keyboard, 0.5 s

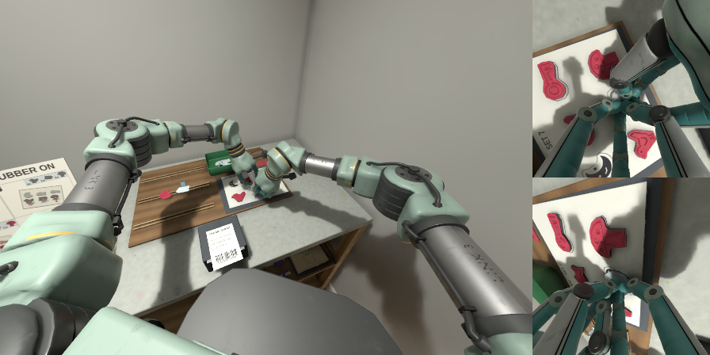R -22 508 476, -30 90 31, -25 24 -94, 0, tips 0 -8 146, 2 2 145, -7 -1 146. L -42 500 498, 39 90 -19, 39 -35 -85, 0, tips 0 7 145, 5 -4 146, -5 -5 146. Base. Camera 537, 0 67 74, 100 0 0

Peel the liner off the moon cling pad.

R> a1 s1 z35 thumb 0 1 -1 L> r3 s1 z29
